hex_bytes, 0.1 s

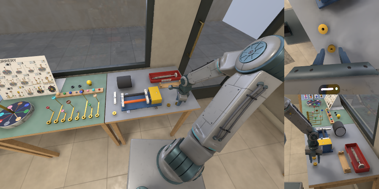R 270 657 449, 0 100 0, 10 0 100, 43. Base. Camera 695, 0 79 62, 100 0 0

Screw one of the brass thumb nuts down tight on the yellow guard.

7FE80180A800800800A03800800800
